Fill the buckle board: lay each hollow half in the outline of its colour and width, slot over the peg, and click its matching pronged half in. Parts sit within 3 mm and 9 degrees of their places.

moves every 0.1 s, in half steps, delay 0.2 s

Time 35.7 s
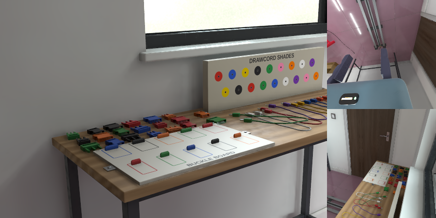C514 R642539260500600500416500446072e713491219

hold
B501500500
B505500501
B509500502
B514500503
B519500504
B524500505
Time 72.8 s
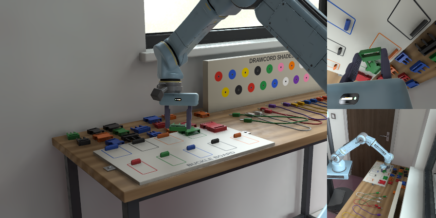C514 R506581510500598483400500501046e553487466

R554514499499436498500
R533512499500456500500
R516506497500478500500
hold
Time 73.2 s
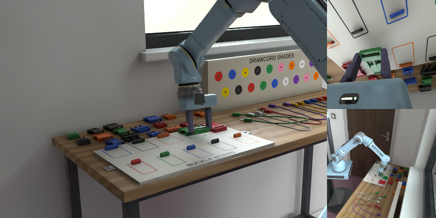C514 R520584510509598485413500450046e559485468

hold
hold
R499508504499500498500
R500516506497502497500
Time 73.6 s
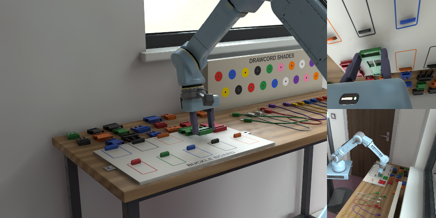C514 R521584510510598485416500445046e559485467

R499520504
R497518505
R494512508
R491504513
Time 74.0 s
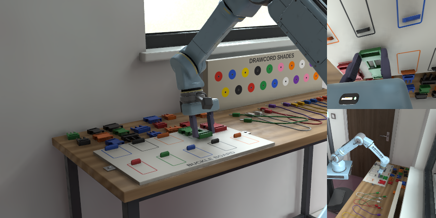C514 R521588511511598484416501446046e558488470

R489502518
R486502523
R486502523
R487500520
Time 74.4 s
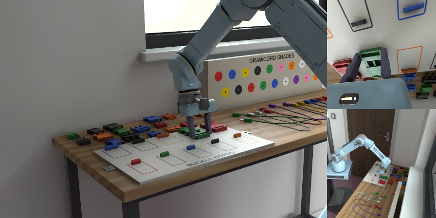C514 R518588514511598484416501446046e556491472

R490500515
R493502510
R496502507
hold
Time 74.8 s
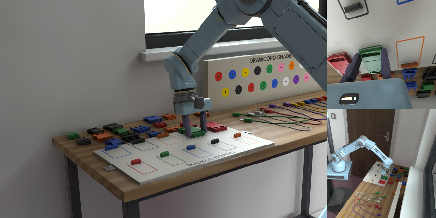C514 R516588517512598483416501446046e555493473

hold
R500500500
R505500494
R504500493
R503500495
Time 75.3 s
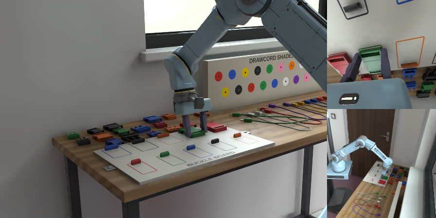C514 R516588517511598484416501446046e555493473

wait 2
R501500498498502499500
R500500500497500497510
R500500500497500497508
hold
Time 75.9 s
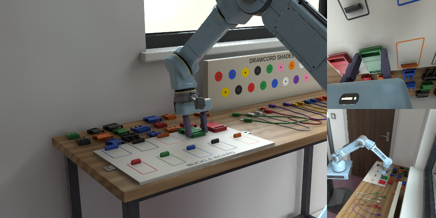C514 R517588517512598484416501445046e555493473

R501500502
R500498500
R498490499
R495480497501498502500
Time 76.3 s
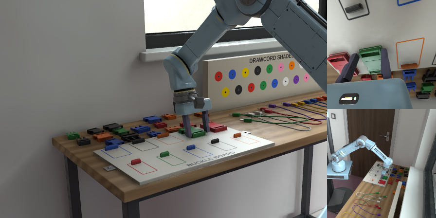C514 R516588517513598483416501445055e555493473

R484472501502484506500
R470470503503464510500
R457476502506442515500
R455484503507426519500
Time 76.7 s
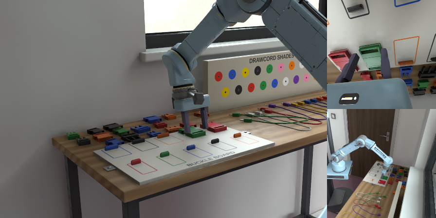C514 R514584517511598485421499438055e555491472

R454490505509418518500
R452494508513418515500
R450496508516418512500
R451498512518418511500
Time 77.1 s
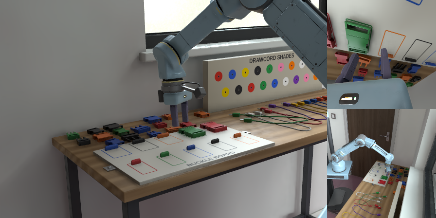C514 R504580518505600495467497406055e555491472

R450500514517418510500
R449502517520418505500
R447502519523418502500
R445502520523418502500e492522515
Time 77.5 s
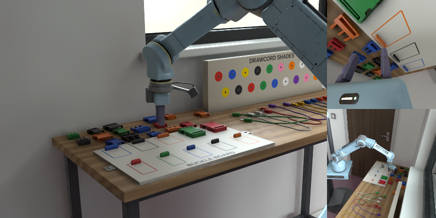C514 R493580521497600508529508405055e554494473

R444502522525418499500
R440502524528418496500
R438502522529420492500
R438502524530422489500
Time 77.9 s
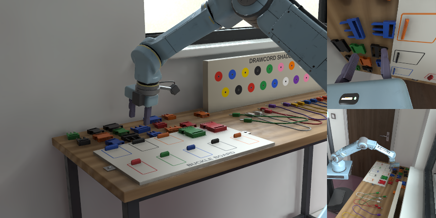C514 R481581525488597521579522442055e551499476

R436504525532422487500
R433504521533422484500
R435508519534426482500
R442508517532430482500
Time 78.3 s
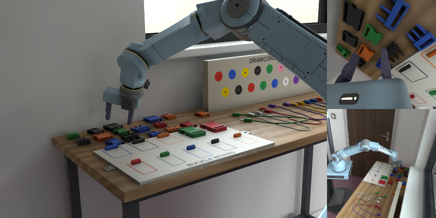C514 R469581530482593532598521495055e545505476

R458508512527444484500
R475506507519462488500
R488504503509482495500
hold
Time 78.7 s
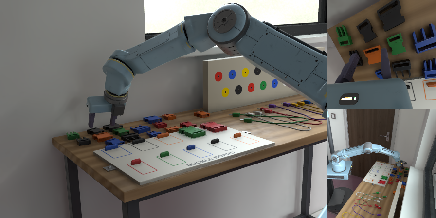C514 R456583534475587542587501550055e538513476

hold
hold
R502512501
R502526501
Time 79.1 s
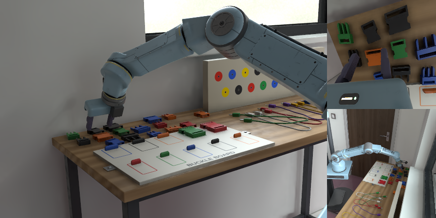C514 R455583534474587543584499554055e537514476

R502532501
R500526500
R498518499
R497508497
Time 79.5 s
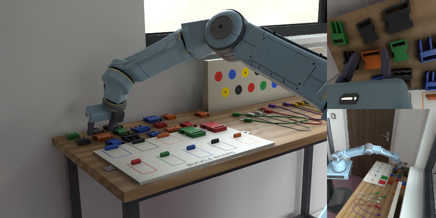C514 R455589534474587543584499554055e537516477

R498502499
hold
hold
R500498500502500499482
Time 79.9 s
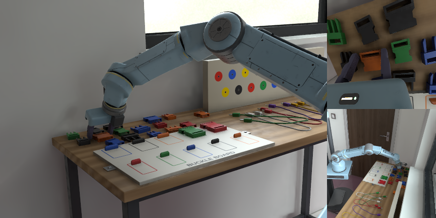C514 R455590534474587543584499554055e536517477

hold
R499500498
hold
hold
